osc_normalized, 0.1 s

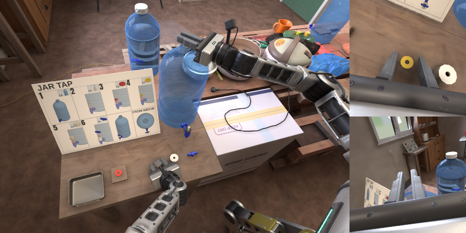R 690 -109 415, 95 32 -1, 32 -95 0, 14. L 520 121 15, 75 -17 -64, -23 -97 0, 39. Base. Camera 306 283 759, 39 -41 -82, -64 -76 8

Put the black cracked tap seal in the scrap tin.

[0.000, 0.000, 0.000, 0.000, 0.000, 0.000, 0.74, -0.002, -0.022, 0.062, -0.012, 0.000, -0.011, 0.29, 0.000, 0.000, 0.000]
